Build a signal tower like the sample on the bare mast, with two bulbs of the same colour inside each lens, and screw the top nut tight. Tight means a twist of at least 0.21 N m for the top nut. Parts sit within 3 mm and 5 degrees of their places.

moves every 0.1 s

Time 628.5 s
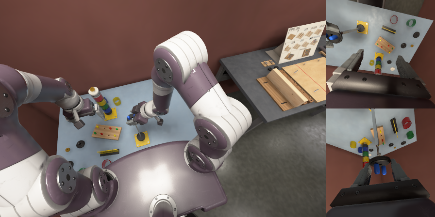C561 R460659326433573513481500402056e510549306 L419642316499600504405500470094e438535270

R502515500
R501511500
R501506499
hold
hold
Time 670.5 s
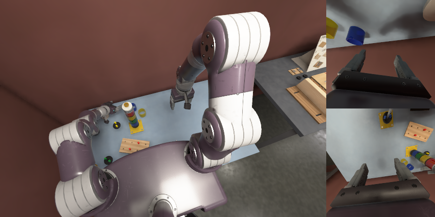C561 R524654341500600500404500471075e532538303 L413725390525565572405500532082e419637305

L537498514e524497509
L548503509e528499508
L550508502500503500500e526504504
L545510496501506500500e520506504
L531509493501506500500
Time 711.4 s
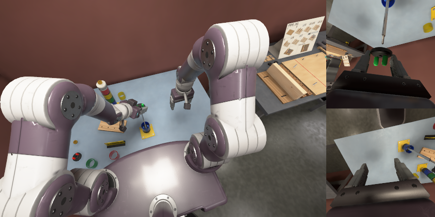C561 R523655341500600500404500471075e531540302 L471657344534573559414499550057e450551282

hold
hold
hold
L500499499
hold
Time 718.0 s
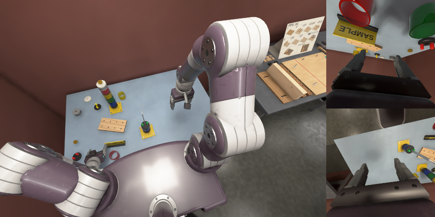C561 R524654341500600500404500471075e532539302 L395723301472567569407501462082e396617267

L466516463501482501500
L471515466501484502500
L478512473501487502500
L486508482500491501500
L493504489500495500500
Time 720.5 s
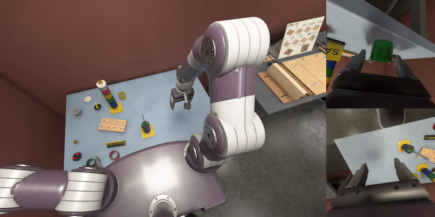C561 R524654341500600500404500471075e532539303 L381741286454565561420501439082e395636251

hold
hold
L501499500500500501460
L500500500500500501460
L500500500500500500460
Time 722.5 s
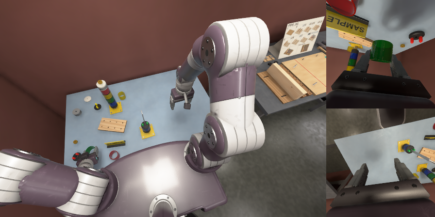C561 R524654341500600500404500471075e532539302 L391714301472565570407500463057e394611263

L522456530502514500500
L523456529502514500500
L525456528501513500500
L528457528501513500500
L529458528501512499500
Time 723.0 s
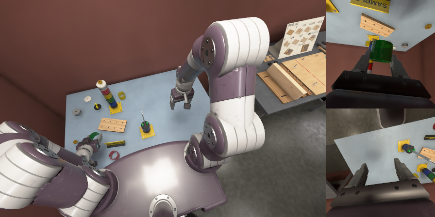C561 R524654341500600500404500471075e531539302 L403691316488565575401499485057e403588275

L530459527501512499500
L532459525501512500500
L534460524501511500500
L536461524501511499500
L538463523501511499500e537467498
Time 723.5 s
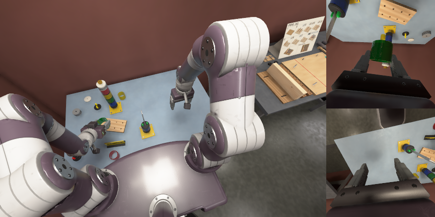C561 R523654341500600500404500471075e531539302 L420671329503565576400500504057e419566281

Re500500499 L540465522501510500500e537470495
L542466521501509500500
L544468519501509499500
L546471518501508499500
L548475515501507499500
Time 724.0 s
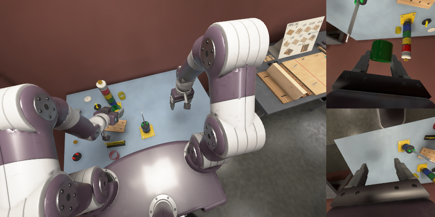C561 R523654341500600500404500471075e531540302 L442655339513565575402499518057e438552278

L551478513500506499500
L553483510500505499500
L553489508500504500500
L546498504
L535508501
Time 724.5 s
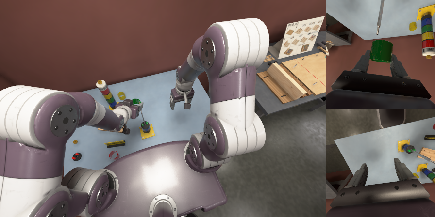C561 R523654341500600500404500471075e531540302 L467650344517565574403499523057e451549274

L519523500
L507536500501501499500
L501546499
L499552499
L499554498
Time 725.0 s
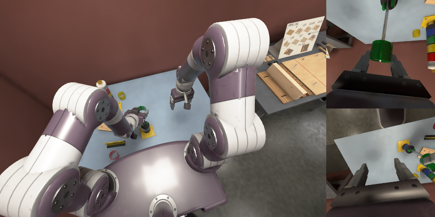C561 R523654341500600500404500471075e531540302 L471672344519564574403500524057e457565289

L500555497
L500552497
L499547497
L499534498
L499522498
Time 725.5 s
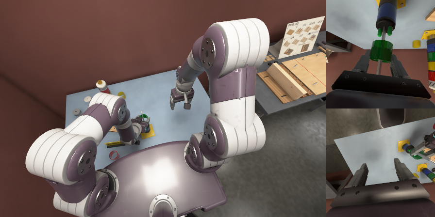C561 R523654341500600500404500471075e531540302 L471696344519564574403500524057e460589300

L500510497
L500503497
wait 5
L499499499
hold
hold
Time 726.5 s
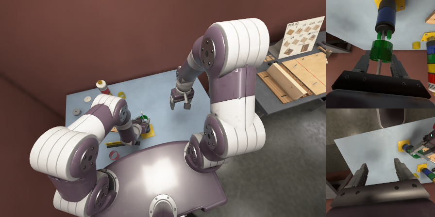C561 R523654341500600500404500471075e531540302 L471697344519564574403500524057e460591301

hold
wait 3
L499510498
L499520497
L499523498
L500520499
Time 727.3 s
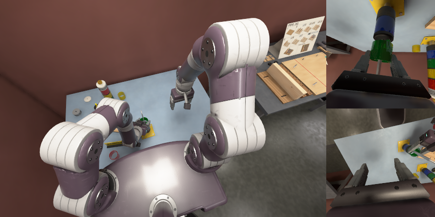C561 R523654341500600500404500471075e531540302 L470705344519564574403500524057e460598302

L500515498
L500509498
L500504498
L499501498
hold
hold
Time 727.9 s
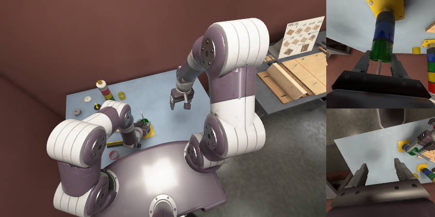C561 R523654341500600500404500471075e531540302 L470709344519564575403500524057e461603303

L499501498500500500519
hold
hold
L500499500
L499494494
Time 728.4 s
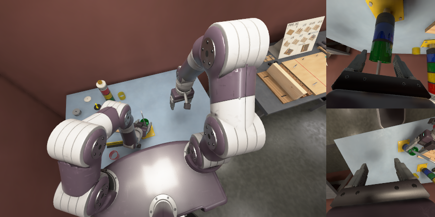C561 R523654341500600500404500471075e531540302 L470709343519564574403500524076e461604303

L496485484
L489480477499499501500
L479481476499497501500
L467484482499496500500
L454488488498494500500
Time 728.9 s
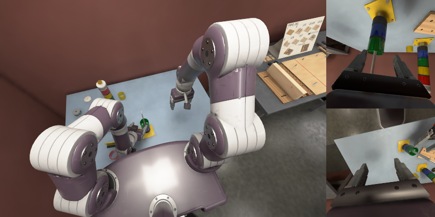C561 R523654341500600500404500471075e531540302 L462701334516565574402500521076e454595300

L447492497496493501506
L447496505494491501500
L457501514493490501500
L471507524494489501500
L481516532496489501500
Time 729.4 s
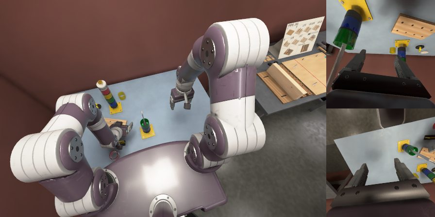C561 R524654341500600500404500471075e532540302 L439700339504572569400500506082e437590302

L485526536499490500500
L484531535502491500500
L481532530504493501500
L482527522504495501500
L486518513
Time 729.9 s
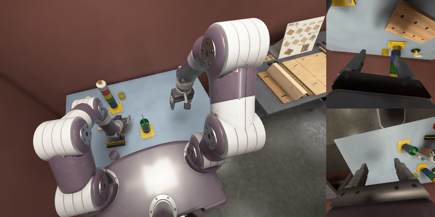C561 R523654341500600500404500471075e531540302 L430716356494570571400500492082e435607307

L492508506502499500500
L497503501
hold
hold
hold
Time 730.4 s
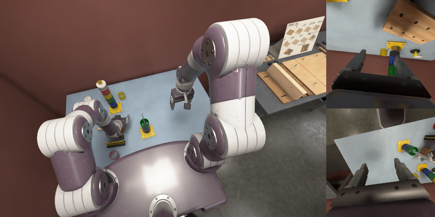C561 R523654341500600500404500471075e531540302 L428718358494569572400500491082e434610308

B504502500
B514508500
B527517500
B538524500
B545527500
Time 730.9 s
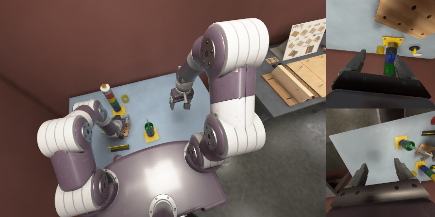C561 R522654341500600500404500471075e532540301 L427718359493569572400500491082e434610307

B545527500
B539524500
B527517500
B513508500
hold
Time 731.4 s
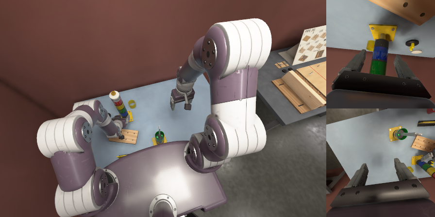C561 R525654339501600500404500471075e534539299 L430719356494569572400501491082e436610306

hold
hold
hold
hold
hold
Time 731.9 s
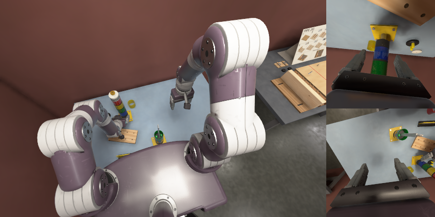C561 R524654341500600500404500471075e532540301 L428719358494569572400500491082e434610308

hold
L501498498
hold
hold
L487505499500498500500
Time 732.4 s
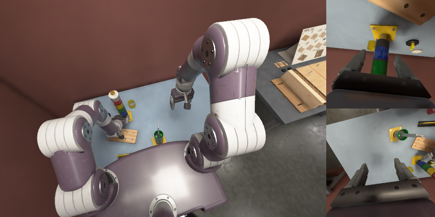C561 R523654341500600500404500471075e531540302 L428718358494569572400500491082e434610308

L472510497499496500500
L460513492499494500500
L454515490498492500500
L451515498498490499500
L452514510497488499500
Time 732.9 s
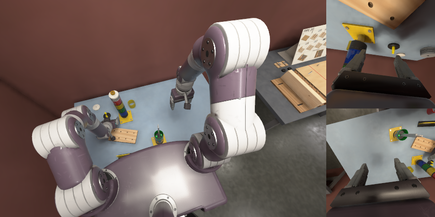C561 R524654341500600500404500471075e532540302 L405727357485571569403501477082e421617306

L456512523497488500500
L462510532498489500500
L469508536499489500500
L476507534499490500500
L485504526499493500500
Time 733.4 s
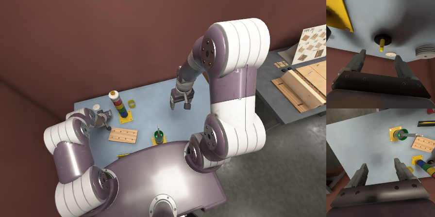C561 R524654341500600500404500471075e532540301 L387732373473573562409501460082e417628308

L492501517
L498499508500498501500
L500499502
hold
hold
hold
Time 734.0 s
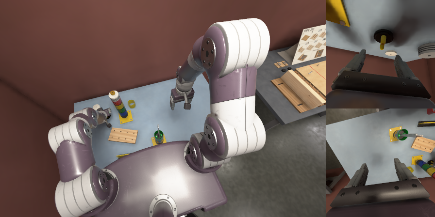C561 R524654341500600500404500471075e532540302 L386733377471573561410500457082e418631310

L501509499
L501520499
L501525498
L501522498
L501516498501500500500
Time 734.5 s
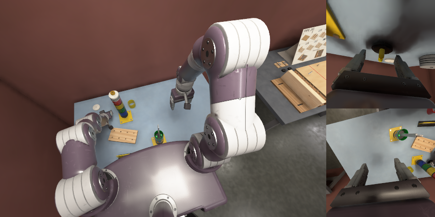C561 R524654341500600500404500471075e532540302 L386743377471573561410500457082e419641308

L501511498
L500505499
hold
hold
L501499499500500500460
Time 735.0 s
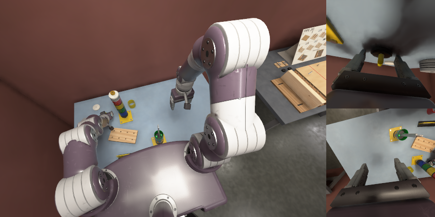C561 R524654341500600500404500471075e532540302 L386745377471573562410500457082e420645307

L501499499500500500460
L500499499500500500460
L500499500500500500460
L500499500500500500490
L501499499500500500490
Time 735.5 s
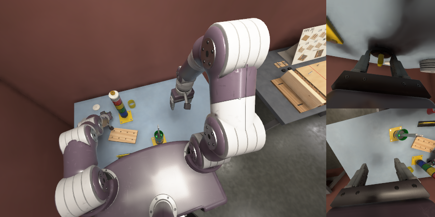C561 R524654341500600500404500471075e532540302 L386745377471573562410500457057e420645307

L501499499500500500490
hold
L500499499
hold
hold
hold
